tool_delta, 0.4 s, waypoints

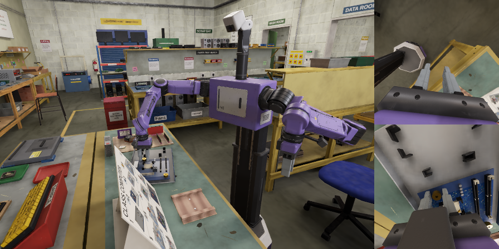R -251 570 1026, 0 100 0, 100 0 -5, 30. L 363 423 659, 0 100 0, -63 0 -78, 33. Base. Camera 599, -1 34 94, 100 2 0

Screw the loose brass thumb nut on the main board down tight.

R500500500500500594490 L500500500 B500500500
